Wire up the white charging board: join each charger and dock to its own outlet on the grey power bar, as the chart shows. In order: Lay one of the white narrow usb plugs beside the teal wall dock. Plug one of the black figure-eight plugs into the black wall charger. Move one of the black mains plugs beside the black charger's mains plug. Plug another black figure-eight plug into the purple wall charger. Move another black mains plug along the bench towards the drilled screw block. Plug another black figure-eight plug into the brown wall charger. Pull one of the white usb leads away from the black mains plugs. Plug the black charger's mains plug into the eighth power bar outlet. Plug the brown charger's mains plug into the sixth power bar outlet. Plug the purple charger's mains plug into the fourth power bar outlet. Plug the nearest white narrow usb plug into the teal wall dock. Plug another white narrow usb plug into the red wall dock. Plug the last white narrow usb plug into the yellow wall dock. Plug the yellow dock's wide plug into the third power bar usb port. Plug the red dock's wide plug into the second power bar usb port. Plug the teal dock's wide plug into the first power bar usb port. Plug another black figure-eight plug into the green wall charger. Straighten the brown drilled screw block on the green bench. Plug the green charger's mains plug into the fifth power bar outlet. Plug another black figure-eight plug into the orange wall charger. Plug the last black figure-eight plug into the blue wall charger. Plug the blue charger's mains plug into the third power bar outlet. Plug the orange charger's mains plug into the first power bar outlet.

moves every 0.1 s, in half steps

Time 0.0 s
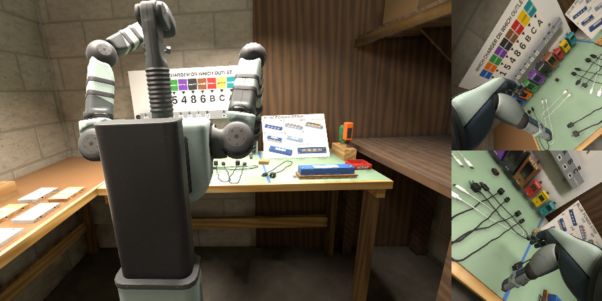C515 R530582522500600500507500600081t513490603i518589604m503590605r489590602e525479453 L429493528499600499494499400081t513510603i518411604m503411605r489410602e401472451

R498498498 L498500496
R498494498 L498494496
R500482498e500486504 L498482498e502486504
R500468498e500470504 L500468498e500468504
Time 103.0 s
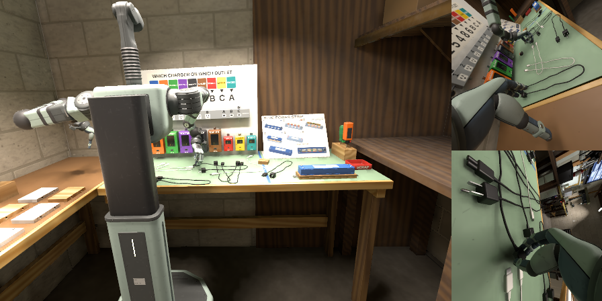C515 R455607575473595482555500416016t514525604i520554605m505554605r492535548e467508570 L317573569500600500407500463081t513510603i518411604m503410605r489410602e282525502

R472490507502460500500t499520493m500490496r500501499
R474490507502460500500t500521492i498491497m500489496
R478490505500458500500
R478490505500460500500
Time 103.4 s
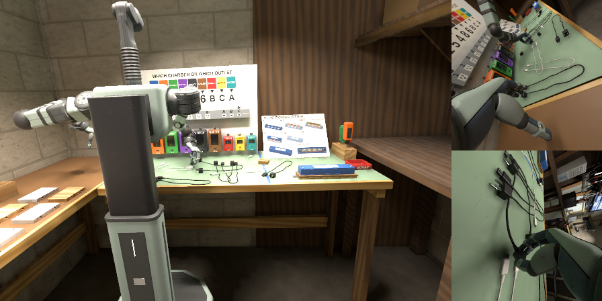C515 R449605577479595475576500436016t513526604i520554605m506554605r492536547e454506569 L317573569500600500407500463081t513510603i518411604m503410605r489410602e282525502

R478490505500460500500
R478488507500460500500
R480490507500458500500
R480490505500460500500
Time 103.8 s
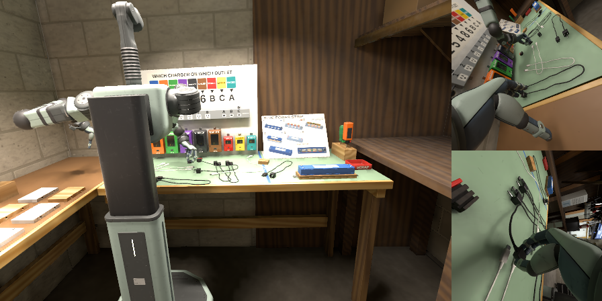C515 R445603579487595470592500461016t513526604i520554605m506554605r492536547e442504567 L317573569500600500407500463081t513510603i518411604m503410605r489410602e282525502

R482490505502460500500
R482490505502460500500e471498489
R484492505500460500500e480506493
R486492507500460500500e486504495
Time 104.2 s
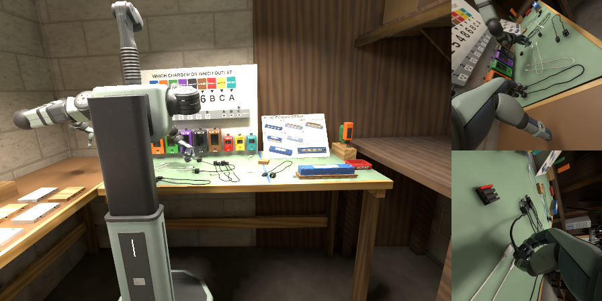C515 R441601580496595468599500488016t513526604i520554605m506554605r492536547e436503564 L317573569500600500407500463081t513510603i518411604m503410605r489410602e282525502

R486492507500460500500e484500493
R486492505500460500500e488500495
R488492505500460500500e492500496
R490492505500460500500e498496498
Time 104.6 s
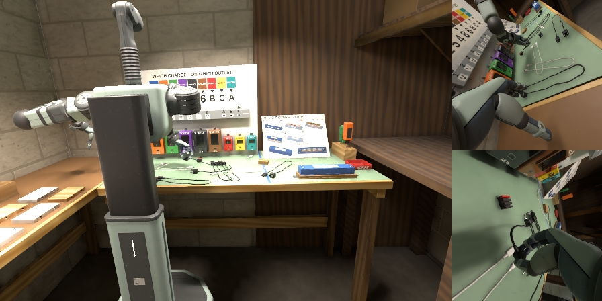C515 R438600582506595468598500517016t513526604i520554605m506554605r492536547e433502563 L317573569500600500407500463081t513510603i518411604m503410605r489410602e282525502

R492492506502458500500e498494498
R494494506502460500500e496490496
R494494506500460502500t501520493m499488495
R494494506500460502500e500490498
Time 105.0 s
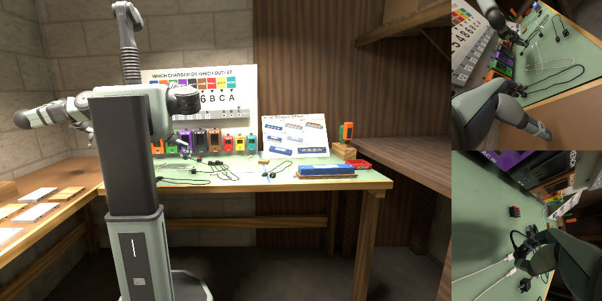C515 R437599583514595471591500542016t513526604i520554605m506554605r492536547e433500563 L317573569500600500407500463081t513510603i518411604m503410605r489410602e282525502

R496494506500460500500
R498494506502460500500e508494502
R500494506502460500500
R500496504500460500500
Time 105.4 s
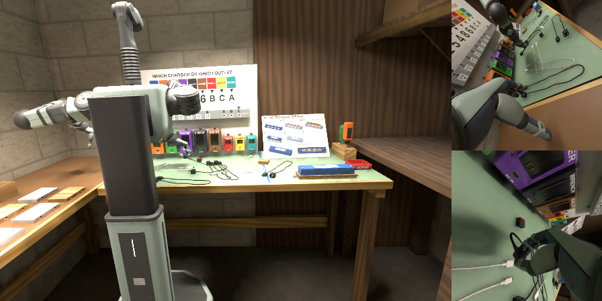C515 R436598586522595477572500569016t513526604i520554605m505554605r492536547e435498563 L317573569500600500407500463081t513510603i518411604m503410605r489410602e282525502

R502496506500460500500
R504496506500460502500e512486501
R504496506500460502500e526494509
R506496506500460500500
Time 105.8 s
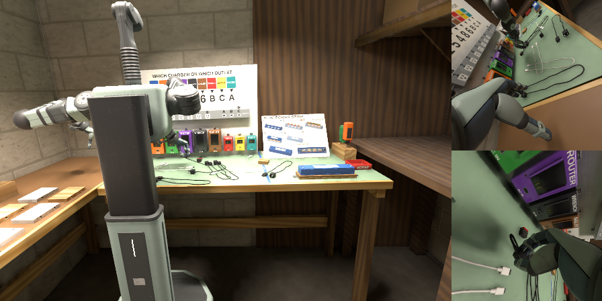C515 R436597587528595484549500587016t513526604i520554605m505554605r492536547e437495563 L317573569500600500407500463081t513510603i518411604m503410605r489410602e282525502

R508498506502460500500e524494507
R508496508502460502500
R510498505500460502500e541496510
R512498505500460500500e547498512
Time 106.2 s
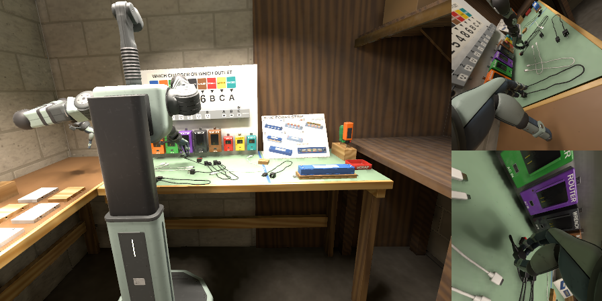C515 R438597590531595493522500597016t513526604i520554605m505554605r492536547e443493565 L317573569500600500407500463081t513510603i518411604m503410605r489410602e282525502

R514498505500460500500
R514498507502460500500
R514498507502460500500
R512498507500460502500
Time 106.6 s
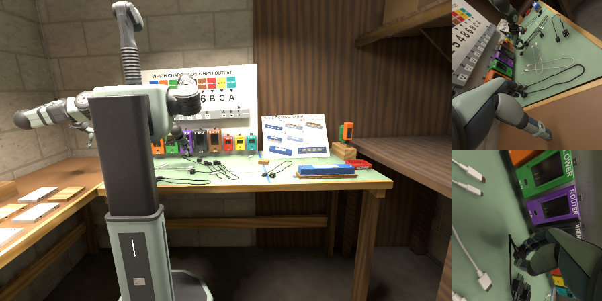C515 R441597592533594503493499600016t513526604i520554605m505554605r492536547e452491566 L317573569500600500407500463081t513510603i518411604m503410605r489410602e282525502

R514496507500460502500
R516498507500460500500
R516500507500458500500
R514500507500458500500
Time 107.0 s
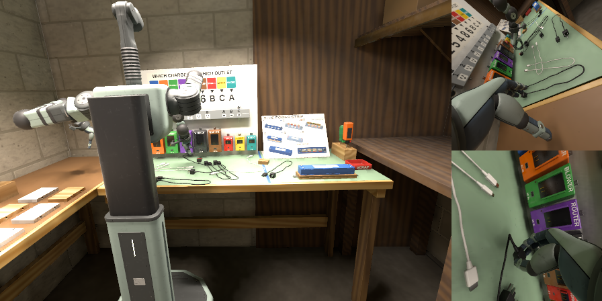C515 R443597594530595512465500594016t513526604i520554605m505554605r492536547e464487565 L317573569500600500407500463081t513510603i518411604m503410605r489410602e282525502

R514498505500460500500t501521492m499488494
R514498507500460502500t502524491i498489497m499487494
R514498507500458502500t502522491i499490497
R516498509502458500500t502524490i498489497m500487494
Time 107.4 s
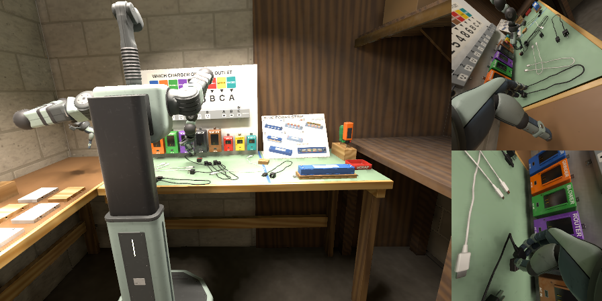C515 R446597596526595519440500580015t513526604i520554605m504554605r492536547e478486563 L317573569500600500407500463081t513510603i518411604m503410605r489410602e282525502

R516498509502458500500t501523491i499490497
R514498509500458502500t500519493i499491497m501489495e551510487
R514498507500458502500t500520493i499490497
R518500507502458500500t500518493i498492497
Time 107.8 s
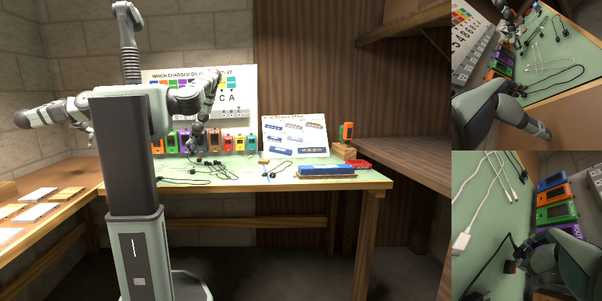C515 R448596598520595526421500562016t513526604i520554605m505554605r492536547e488487560 L317573569500600500407500463081t513510603i518411604m503410605r489410602e282525502

R518502507502460500500t500518494
R518502509500460500500t500517494m499490496
R519502513500460500500t500518494
R519502521500458500500t500519493i499492498m499489495
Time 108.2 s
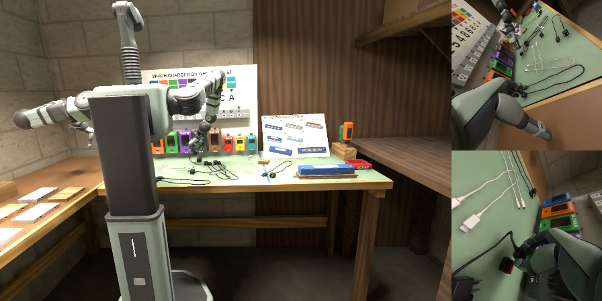C515 R451597600512594531407500536016t513525604i519554605m506554605r492536547e492489559 L317573569500600500407500463081t513510603i518411604m503410605r489410602e282525502

R522502535500460500500
R521500551500462500500t501520493
R515500557500474500500t501523491i499490497m499487494
R509500554500486500500t501525489i499488496m499486493
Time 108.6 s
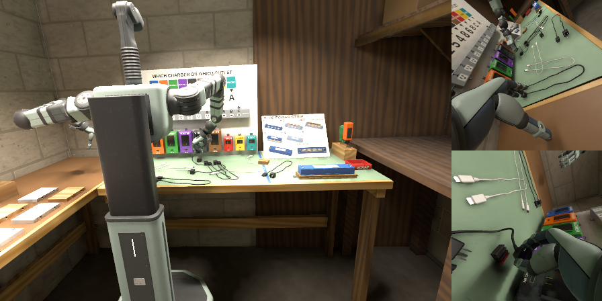C515 R455597609503594533400500509016t513525604i519554605m505554605r492536547e492493561 L317573569500600500407500463081t513510603i518411604m503410605r489410602e282525502

R504500532t502528487i498487495m499485492
Rt500521492i499491497m500488495
Rt500518493i499492497m500489495
hold
